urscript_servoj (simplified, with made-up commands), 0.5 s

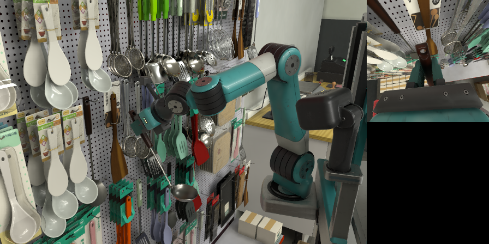R joints -49 13 100 57 27 21, 666 91 1356, 74 -29 -61, -34 -94 4, 20. Torso joints 810. Camera 296 912 1717, 26 -89 -36, -96 -28 0
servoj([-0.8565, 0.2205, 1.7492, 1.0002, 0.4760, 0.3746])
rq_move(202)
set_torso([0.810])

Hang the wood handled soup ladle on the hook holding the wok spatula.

servoj([-0.8808, 0.4248, 1.2596, 1.1429, 0.5720, 0.1038])
rq_move(255)
